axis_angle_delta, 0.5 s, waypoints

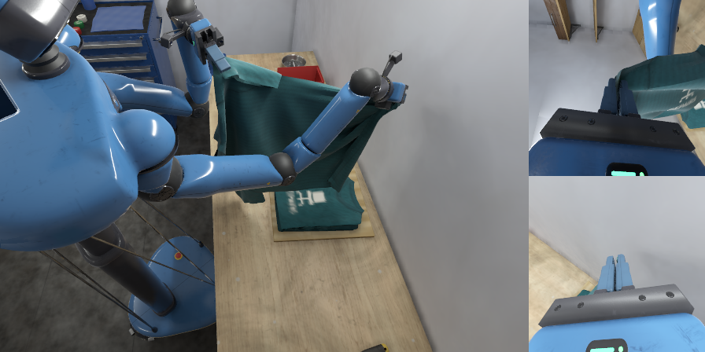R 791 -399 1411, 83 -17 -54, 7 -91 40, 6. L 360 -107 1547, -14 -96 -25, 16 22 -96, 8. Base. Camera -10 -640 1991, 41 41 -81, 74 -68 3

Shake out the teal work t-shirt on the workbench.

right position: 3.2 4.3 -4.0; rotation: 0.00 0.16 0.99 3.4; gripper: 0.6
left position: 2.3 3.2 -4.0; rotation: 0.27 -0.64 0.72 2.3; gripper: 0.7
